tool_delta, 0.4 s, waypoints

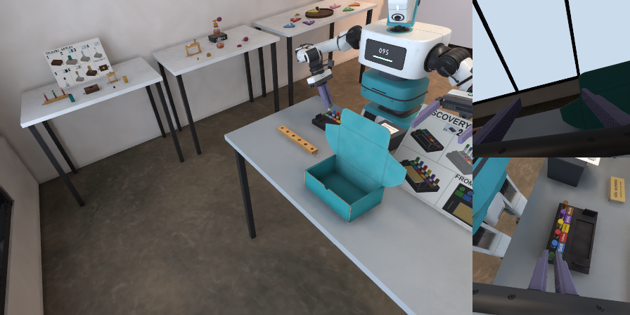R 363 804 1373, 27 89 -36, -79 -1 -62, 13. L 517 567 752, -83 23 -51, -49 12 86, 128. Base. Camera 875, -8 61 78, 99 14 0

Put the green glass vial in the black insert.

R499498504501499500487 L500500500 B500500500
